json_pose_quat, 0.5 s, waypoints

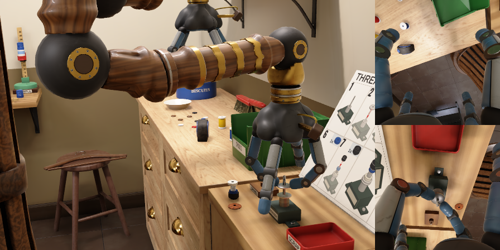R 445 -316 69, 0 0 -100, -44 90 0, 21, tips 0 -20 163, 134 0 167, 0 20 163, -134 0 167. L 586 132 259, 0 0 -100, 0 -100 0, 195, tips 0 110 179, 110 0 179, 0 -110 179, -110 0 179. Camera -255 -940 444, 57 78 -25, 80 -60 -4
{"right": {"position": [0.445, -0.316, 0.069], "rotation": [0.001, 0.228, -0.974, 0.000], "gripper": 0.021, "thumb": [0.000, -0.020, 0.163], "index": [0.134, 0.000, 0.167], "middle": [0.000, 0.020, 0.163], "ring": [-0.134, 0.000, 0.167]}, "left": {"position": [0.586, 0.132, 0.259], "rotation": [0.001, -1.000, 0.000, 0.000], "gripper": 0.195, "thumb": [0.000, 0.110, 0.179], "index": [0.110, 0.000, 0.179], "middle": [0.000, -0.110, 0.179], "ring": [-0.110, 0.000, 0.179]}}

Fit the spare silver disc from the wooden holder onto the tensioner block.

{"right": {"position": [0.446, -0.316, 0.052], "gripper": 0.006, "thumb": [0.000, -0.017, 0.161], "index": [0.133, 0.000, 0.167], "middle": [0.001, 0.013, 0.159]}, "left": {"position": [0.586, 0.131, 0.259]}}
